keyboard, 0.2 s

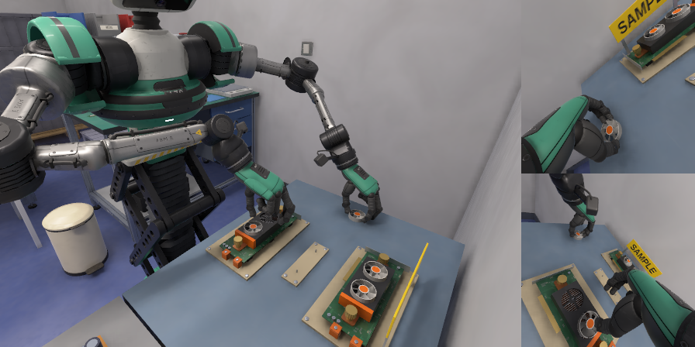R 18 377 505, 0 100 0, 96 0 -27, 52, tips 15 14 125, 24 81 125, 6 81 125, -10 40 66, -22 39 59. L 273 457 620, 0 100 0, -76 0 65, 37, tips 15 -21 124, 23 -72 125, 6 -74 125, -10 -43 56, -22 -42 51. Base. Camera 471, 0 47 88, 100 -1 0

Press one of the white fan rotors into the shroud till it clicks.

L> x15 thumb 0 2 0
